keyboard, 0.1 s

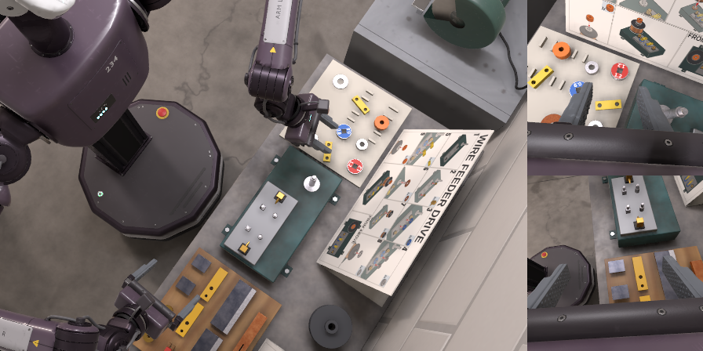R -198 1199 43, 45 69 56, 78 0 -62, 110. L 148 1250 381, 64 74 -20, -29 0 -96, 52. Base. Camera 1401, 0 97 23, 100 0 0

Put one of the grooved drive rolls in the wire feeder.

L> d11 f14 w11 q3
